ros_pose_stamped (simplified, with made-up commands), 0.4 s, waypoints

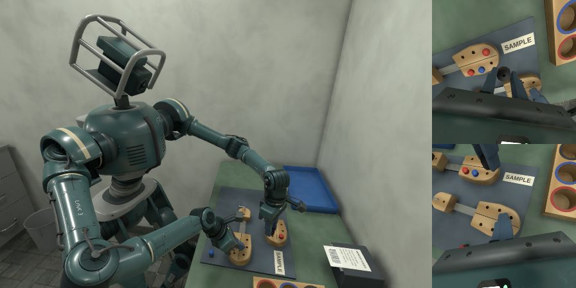R 474 18 65, 44 46 -77, 71 -70 -1, 0. L 552 105 101, 1 1 -100, -24 -97 -1, 29. Base. Camera 645 -484 678, -43 81 -40, 88 47 0
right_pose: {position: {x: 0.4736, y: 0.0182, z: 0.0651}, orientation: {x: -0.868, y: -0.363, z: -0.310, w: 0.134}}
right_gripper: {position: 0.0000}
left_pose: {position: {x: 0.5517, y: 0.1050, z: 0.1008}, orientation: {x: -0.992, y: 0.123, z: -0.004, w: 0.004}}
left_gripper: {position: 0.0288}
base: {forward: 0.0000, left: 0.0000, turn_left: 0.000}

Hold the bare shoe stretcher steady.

right_pose: {position: {x: 0.4736, y: 0.0183, z: 0.0651}, orientation: {x: -0.868, y: -0.363, z: -0.310, w: 0.134}}
left_pose: {position: {x: 0.4304, y: 0.1991, z: 0.1059}, orientation: {x: -0.992, y: 0.123, z: 0.000, w: 0.003}}
left_gripper: {position: 0.0004}
base: {forward: -0.0001, left: 0.0000, turn_left: 0.000}
